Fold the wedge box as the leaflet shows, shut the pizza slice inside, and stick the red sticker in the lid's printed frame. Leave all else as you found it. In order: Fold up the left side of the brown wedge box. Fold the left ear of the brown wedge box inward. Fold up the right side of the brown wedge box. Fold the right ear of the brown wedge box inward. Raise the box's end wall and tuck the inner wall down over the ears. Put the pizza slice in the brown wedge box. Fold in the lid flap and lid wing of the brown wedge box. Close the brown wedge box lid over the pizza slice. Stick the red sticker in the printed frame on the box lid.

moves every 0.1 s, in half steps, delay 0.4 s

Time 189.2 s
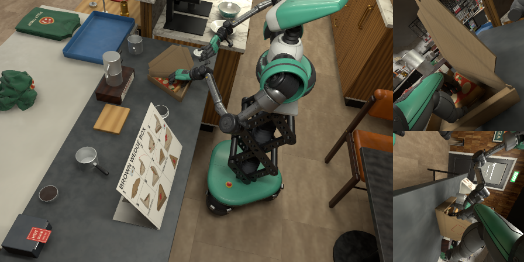C550 R533772619416553488512496401079t514494623i519586629m504591625r487606621l472604602e636707678 L502793582474596510589528465042t515483625i521426626m504426625r488425622l472424609e568767488

R482492508496508502500
R466484515492516503500
R450476523486524504500 Lt500499499
R438470534483532504500 Lt500498499
R426468544479538503500
R420464555475544502500
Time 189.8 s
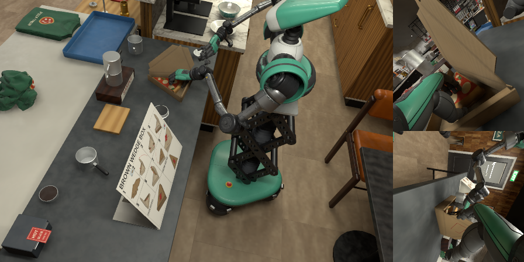C550 R530772620415552490509494401079t514494623i519586629m504591625r487606621l472604602e636709678 L502793582474596510590528465042t515483625i521425626m504426625r488425622l472424609e568767488

R416466565469550499500
R418470575466554494500
R423478579461556490500
R431484578456556483500e471552491
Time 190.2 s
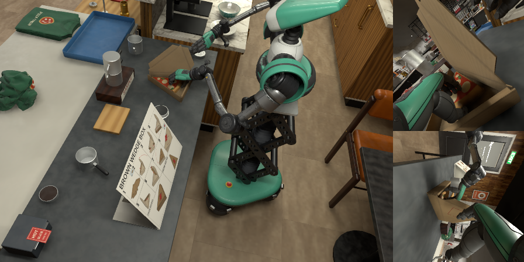C550 R517766627414550503486482403079t514494623i519586629m504591625r487606621l472604602e633714678 L502793582474596510590528465040t515481624i521425626m504426625r488425622l472424609e568767488

R442500572450552478500e471556488
R456512560446546471500e468556485 Lt500499501
R466520542441540467500e468554482
R477524520437530463500e466552481
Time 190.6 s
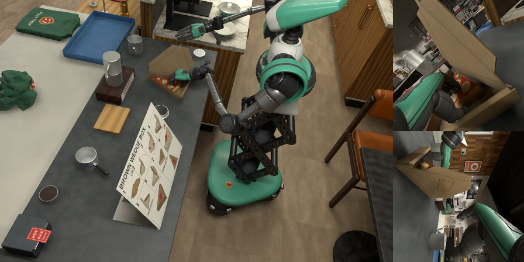C550 R502761643421558520452461422079t514494623i519586629m504591625r487606621l472604602e628722677 L502793582474596510590528465040t515481624i521425626m504426625r488425622l472424609e568767488

R484522497434520463500e466548478 L500498500t500499500
R491518476433510465500e467546477
R496506459433502467500e469542475
R504496447433494470500e469538475
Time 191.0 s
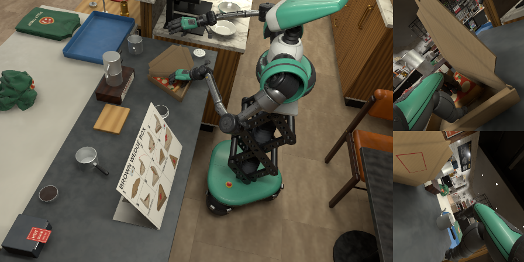C550 R494765653442580514423452458079t514494623i519586629m504591625r487606621l472604602e621733674 L502793582474596510589528465040t515481625i521425626m504426625r488425622l472424609e568767488

R506482442435488477500e471534475
R509470441439482484500
R508464446444480488500
R510460453450480493500 Lt500499499
